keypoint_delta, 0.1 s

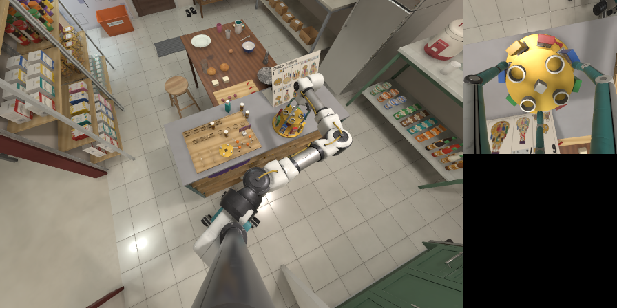R 433 915 660, -1 100 0, -96 -1 28, 155, tips 0 -84 200, 73 42 200, -73 42 200. Base. Head -50 68. Camera 1039, 0 93 37, 100 0 0

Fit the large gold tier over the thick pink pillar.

R499500501507499498495499501t500497500i503501500m498501500 B500500500 E500500
